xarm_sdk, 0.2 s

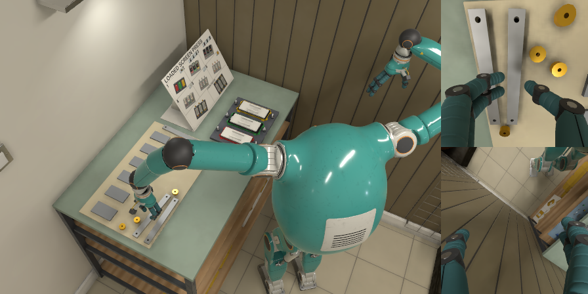R 267 -350 1153, 0 0 -100, 0 100 0, 126, tips 0 -75 146, 12 74 147, -12 74 147. L 110 658 855, 1 -1 -100, 72 69 0, 28, tips 0 23 145, 12 -22 146, -12 -22 147. Base. Camera -711 571 2262, 60 -15 -79, -23 -97 0
right.set_servo_cartesian([267.5, -349.7, 1152.9, -179.9, 0.0, -180.0])
right.set_gripper_position(850)
right.move_thumb(0.0, -74.9, 145.6)
right.move_index(11.5, 73.6, 146.7)
right.move_middle(-11.5, 73.6, 146.7)
left.set_servo_cartesian([110.3, 657.5, 855.1, 180.0, 0.5, 133.8])
left.set_gripper_position(186)
left.move_thumb(0.0, 22.9, 145.3)
left.move_index(11.5, -21.8, 146.3)
left.move_middle(-11.5, -21.8, 146.5)
base.move(0.0, 0.0, 0.0)

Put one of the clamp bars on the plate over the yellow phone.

right.set_servo_cartesian([267.3, -350.1, 1153.0, -180.0, 0.0, -180.0])
left.set_servo_cartesian([116.2, 648.1, 841.1, 179.8, 0.7, 133.6])
left.set_gripper_position(185)
left.move_thumb(0.0, 23.0, 145.2)
left.move_index(11.5, -21.9, 146.3)
left.move_middle(-11.5, -21.7, 146.6)
base.move(0.0, -0.1, 0.0)
